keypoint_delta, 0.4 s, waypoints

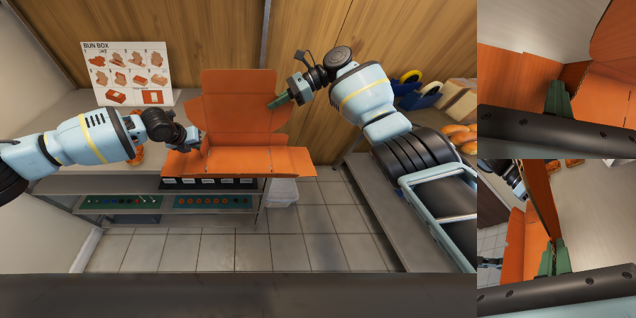R 113 297 491, -81 58 -2, 0 4 100, 3. L -155 447 436, 30 85 43, 94 -33 -1, 0. Base. Head 0 50. Camera 1315, 0 77 64, 100 0 0

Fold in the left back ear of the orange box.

R499505501504506505504505496 L600490510429523494417509494 B500500500 E501500
